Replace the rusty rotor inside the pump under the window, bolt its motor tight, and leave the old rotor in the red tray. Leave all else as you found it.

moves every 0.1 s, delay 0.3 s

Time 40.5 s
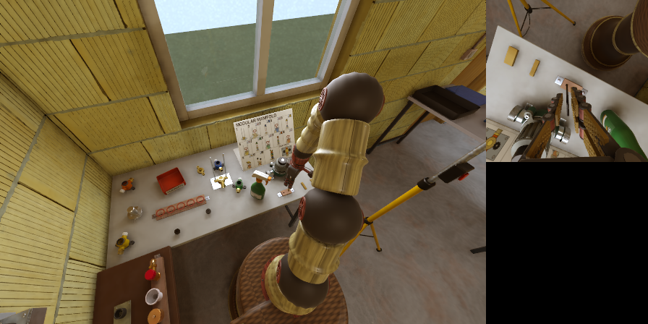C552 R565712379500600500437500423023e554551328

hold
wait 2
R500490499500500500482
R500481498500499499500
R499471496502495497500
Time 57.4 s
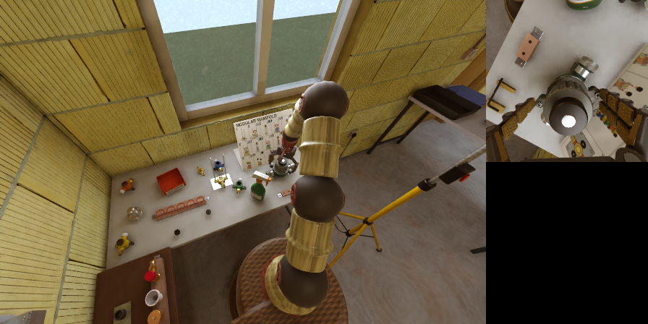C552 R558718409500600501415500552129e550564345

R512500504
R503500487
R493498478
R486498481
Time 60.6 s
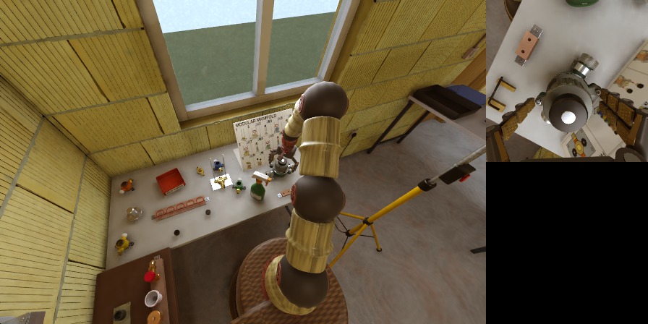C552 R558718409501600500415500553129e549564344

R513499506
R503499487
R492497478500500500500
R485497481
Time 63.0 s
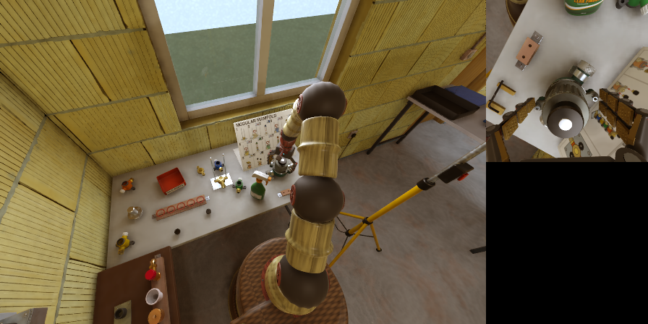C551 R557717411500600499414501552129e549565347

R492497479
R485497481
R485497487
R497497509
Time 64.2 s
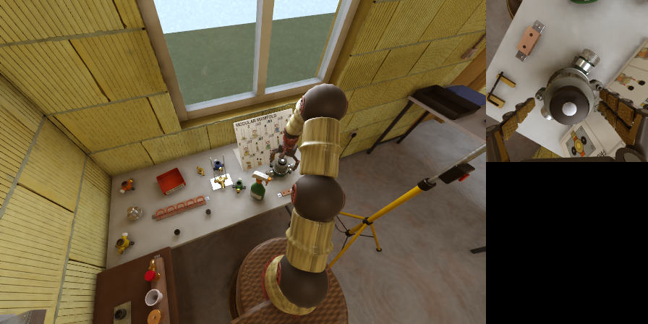C552 R561718413500600500414500552128e551566346

R508500519
R513501515
R511501503
R501500486
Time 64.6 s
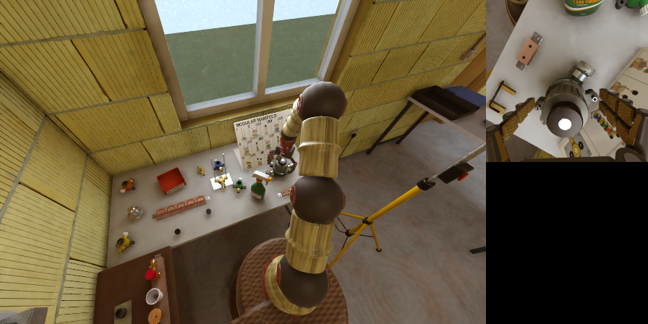C551 R558717412501600499415501552130e550566348

R492496479
R486497481
R488496492
R498497510
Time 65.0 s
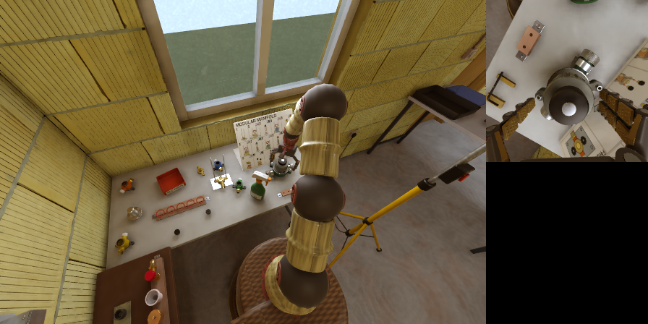C552 R560718412501600500415500552129e550565345

R507499519
R512500514
R510499501
R501498485
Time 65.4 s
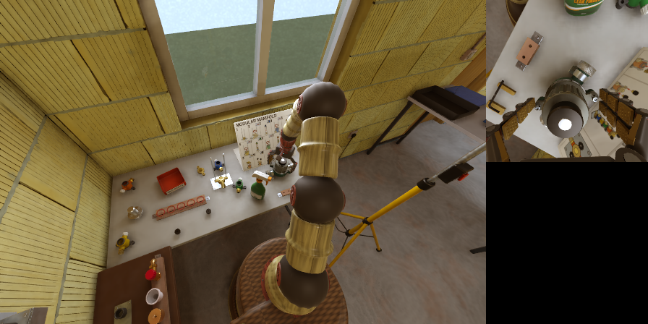C551 R558717411500600500414501551129e550565347

R491496479
R486498482
R488497499
R498499513
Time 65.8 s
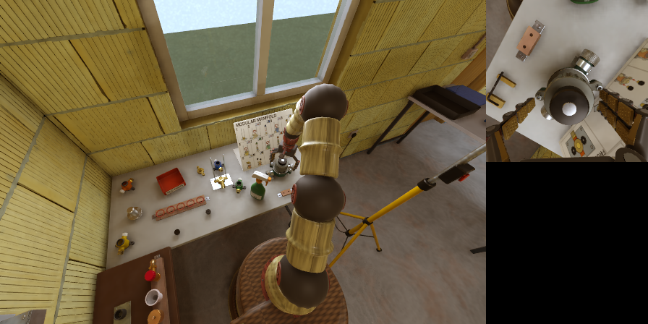C552 R561718413500600500414500551129e551566346

R508500519
R513498514
R509498500
R500498485
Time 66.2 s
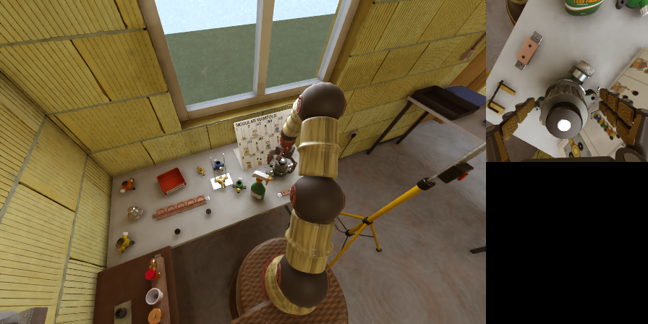C552 R557718411500600499414501551130e550565347

R492497479
R487498486
R489498500
R498499513
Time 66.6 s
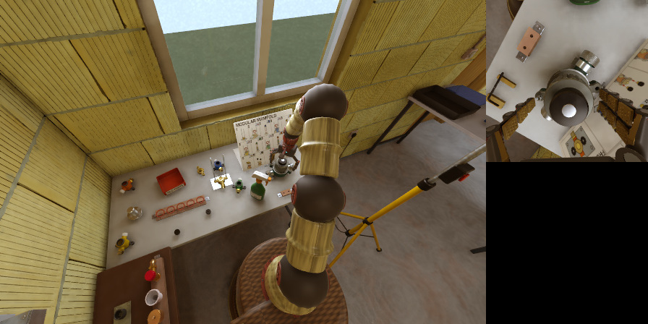C552 R560718412500600499414500551128e551566346

R508499519
R512497513
R509498500
R501497485
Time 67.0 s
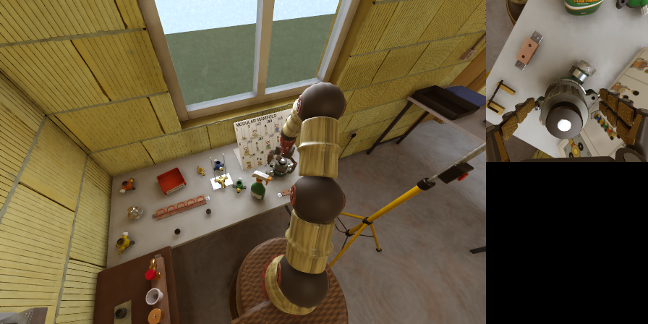C552 R557718411500600499414501551130e550566347

R492497479
R490497486
R492499497
hold
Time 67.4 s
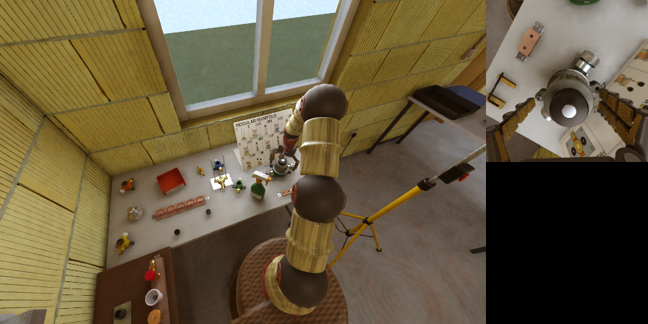C552 R560718412500600499414500551128e551566346

hold
hold
hold
hold
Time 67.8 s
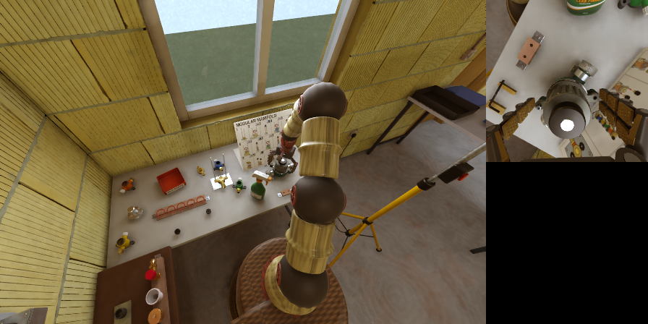C552 R558718410500600500414500551128e550565345

hold
R499491499500500500460
R499481499500500500460
R500467499501500500460
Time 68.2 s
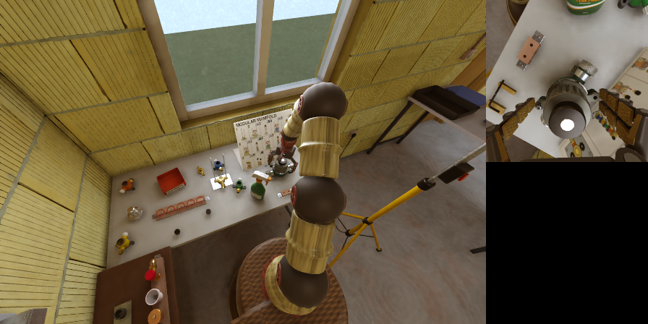C552 R558718410500600500414500551128e550565345

R500458498
R500452498500498500500
R502454497500494500500
R508467495501478501500
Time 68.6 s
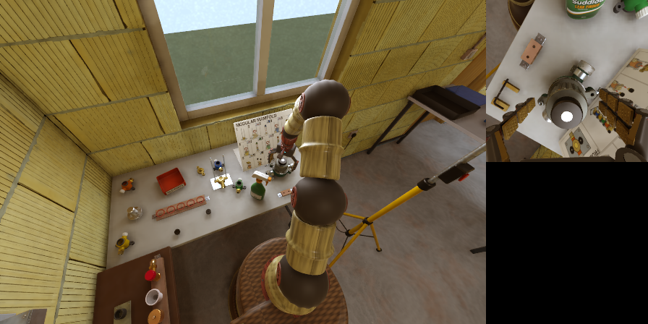C552 R558711409500600500414500551128e549561342

R515482492502461501500
R519493491503451501500
R519497491503450501460
R518499491503450500460
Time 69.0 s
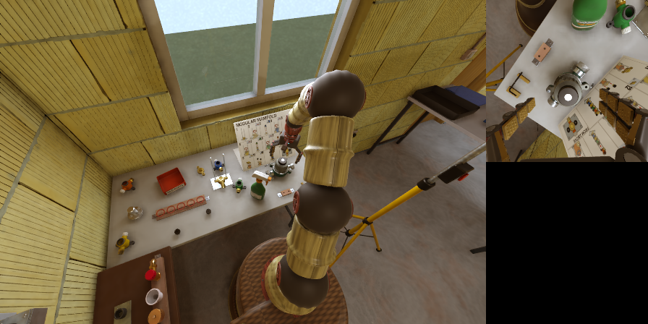C552 R559694409499600502408499539128e549551333

R518499492503450500460
R517499492503449499460
R517500493503450499460
R513508494503457499460
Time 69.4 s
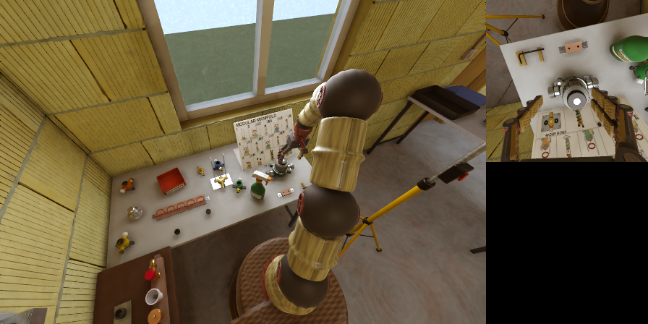C552 R566693406495600504404496471098e553550329

R509517496502466499460
R503526498501480499460
R498528501500493499465
R496527501
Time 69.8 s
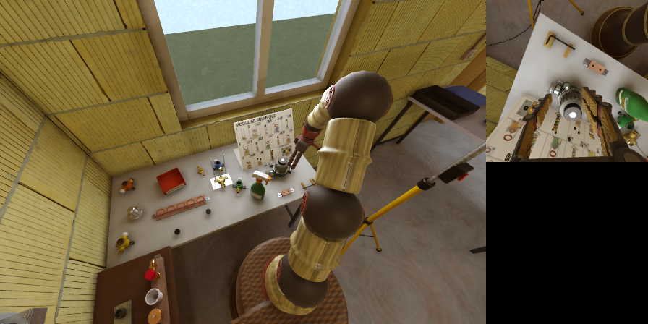C552 R573694404492600504444499417062e558551329

R496524499
R498519499501500500500
R499514499
R499507499
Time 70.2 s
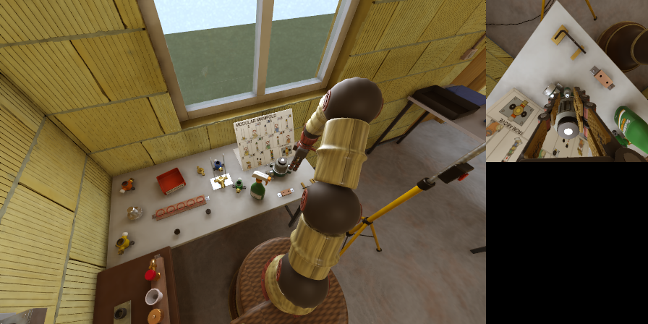C552 R573706404492600503459499409025e560557335

hold
hold
hold
hold
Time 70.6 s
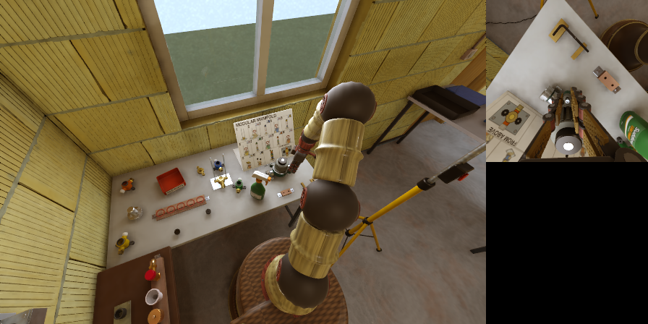C552 R573713404492600503459500409018e560561338

R499498500
hold
hold
hold
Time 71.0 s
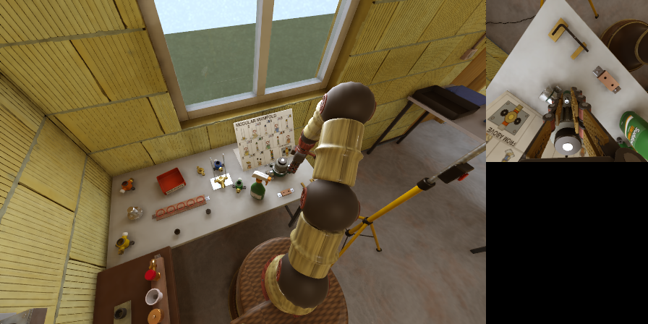C552 R573713404492600503459500409018e560561338

R499498498500500500482
hold
hold
R500499499
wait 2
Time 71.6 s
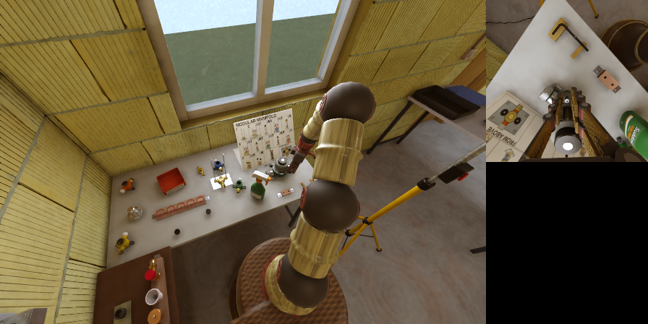C552 R572713404492600503459500409015e560561338

hold
hold
hold
R499498499
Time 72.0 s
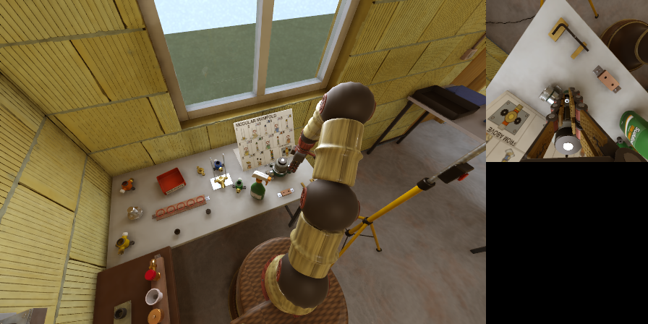C552 R573713404492600503459500409009e560561339

R499496499
R499495499
R500494499
hold
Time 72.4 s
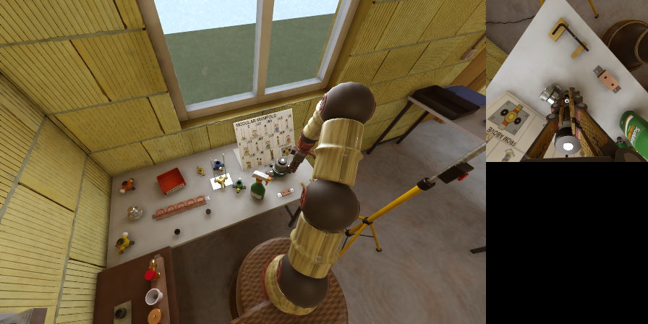C552 R572713404492600503459500409008e560561339

hold
hold
R499492498
R499486497
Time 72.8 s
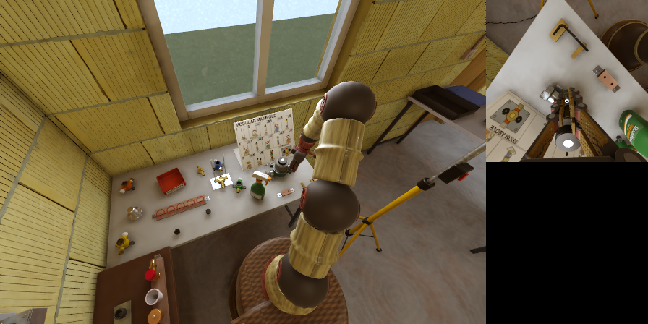C552 R573712404492600503459500409008e560560338

R499482489
R498483478
R496489464
R493494455
R492498449
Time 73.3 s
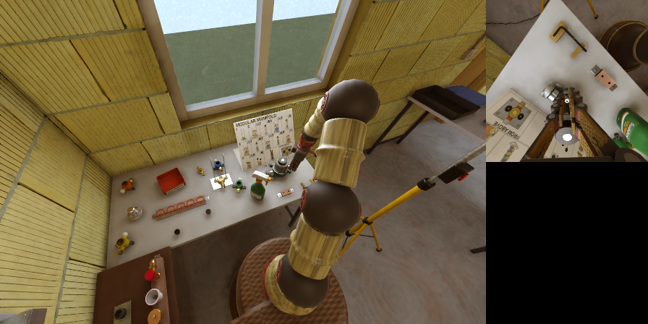C552 R572708403492600503459500409008e559557335

R492500451
R494510463
R496521477
R498530491
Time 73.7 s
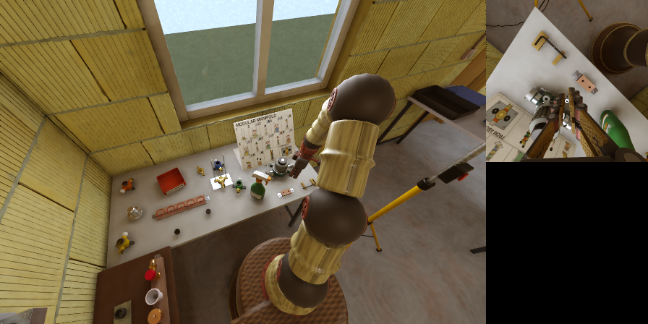C552 R570705387492600504459501409008e558550326

R499532497
R500526499
R500518498
R500508498
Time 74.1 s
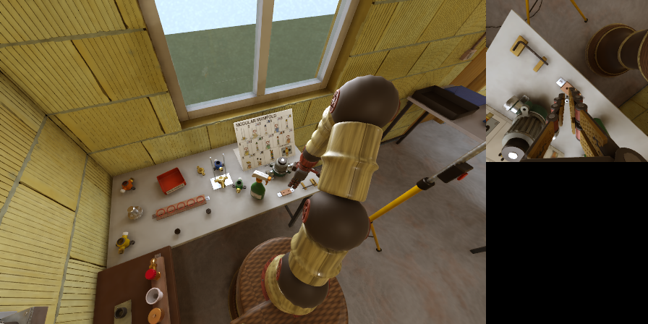C551 R569713377492600503459500409008e559551327

R499503498
R499500499
hold
hold
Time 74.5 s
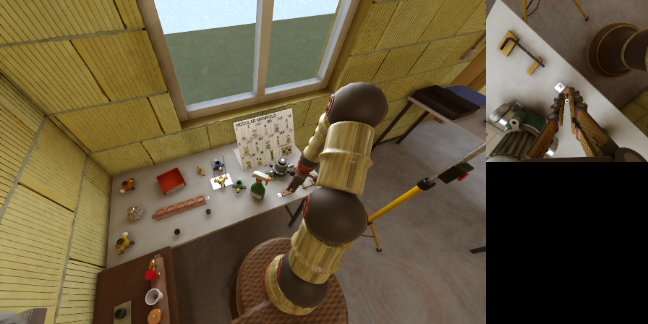C552 R568722376492600503459500409008e561557331

hold
R499500499501500499500
R499503499501500498500
R499504499
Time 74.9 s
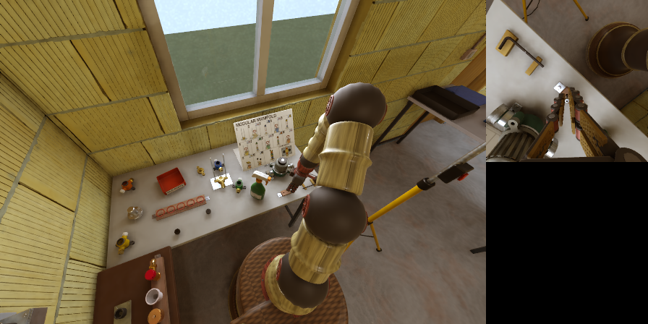C552 R568722376492600503459500409008e561558332

R499504499
R500503499
R500504498
R500503499
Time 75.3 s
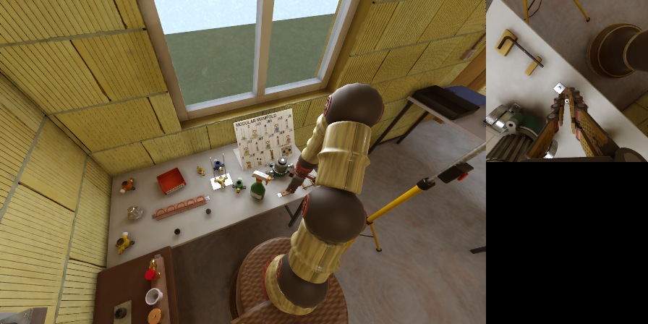C552 R568724376494600504459501409008e560558333

R499503499
R499501499
hold
hold
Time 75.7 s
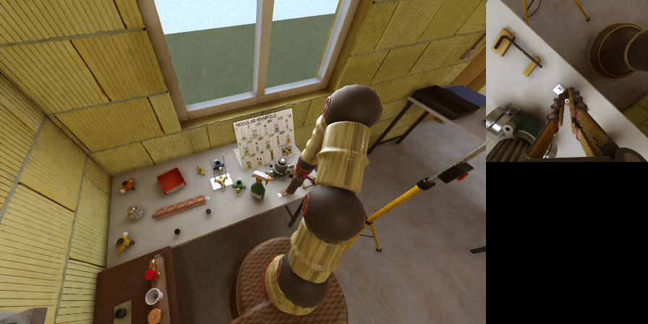C552 R568726376494600504459501409008e561560334

R500499499500500500511
hold
hold
hold
hold
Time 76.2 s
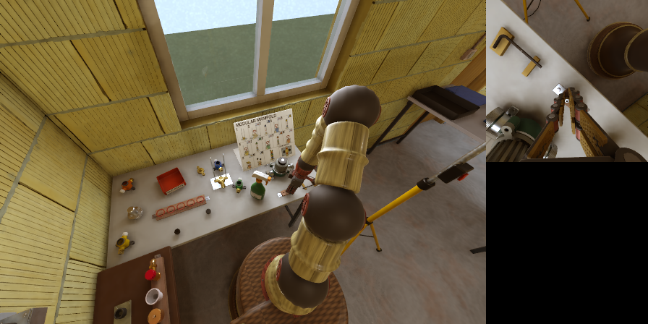C552 R568726376494600504459501409008e561560334

hold
hold
hold
R500490499501500500493
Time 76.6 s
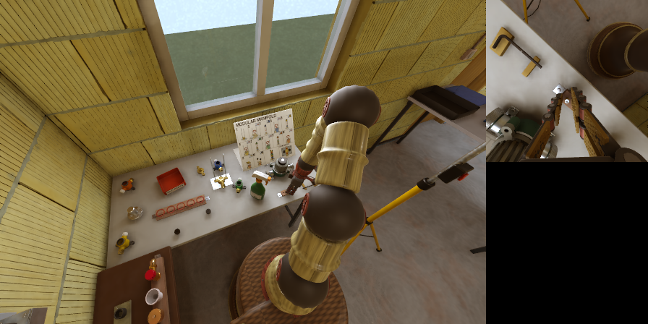C552 R568727376494600504459501409019e561560334

R499480499
R496467502500497499500
R491460506499494499500
R483458516499488498500
R475459524499483498500
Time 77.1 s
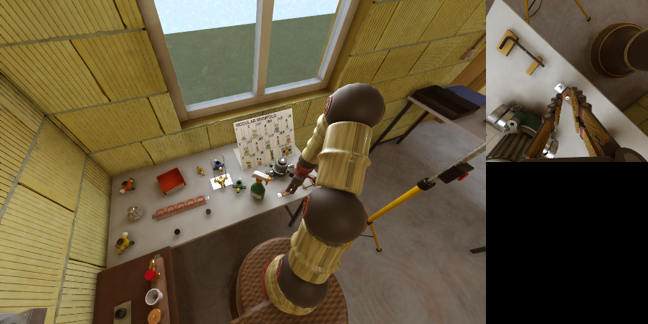C552 R568722376494600505459502409019e560558332

R471462529499479497500
R470464531499478497500
R470471533499477498500
R469478535499476498500
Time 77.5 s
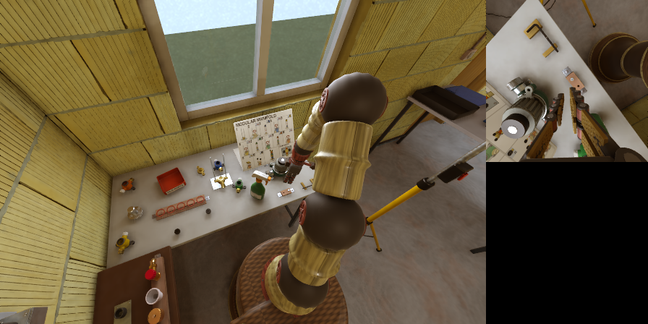C551 R561706384496600503477502403012e553549326

R470487537499474499500
R471496538500473499500
R474504538500475500500
R477511536500477500500
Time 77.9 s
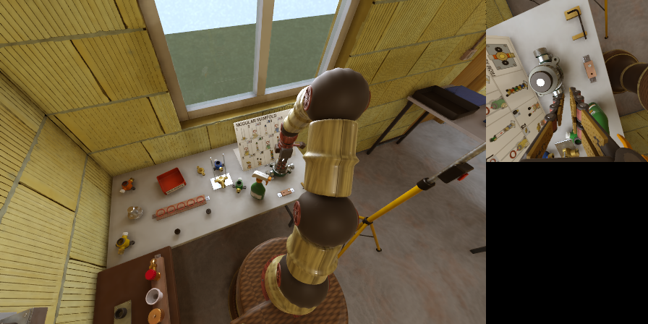C552 R549695398500600500510500400012e545548326

R482518531501481500500
R486522525501485500500
R491525518501491501500
R495525513501495501500
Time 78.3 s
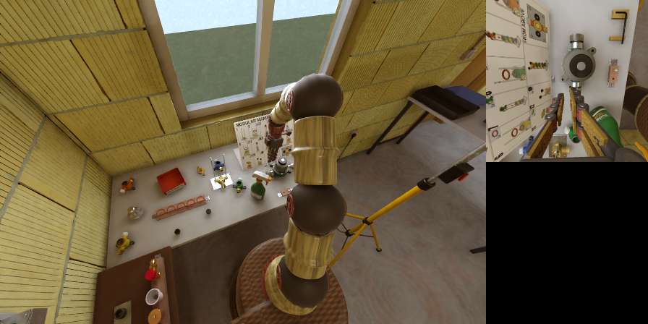C552 R539698414500600499543499410012e540555336

R498523508
R499518505
R499510502
hold
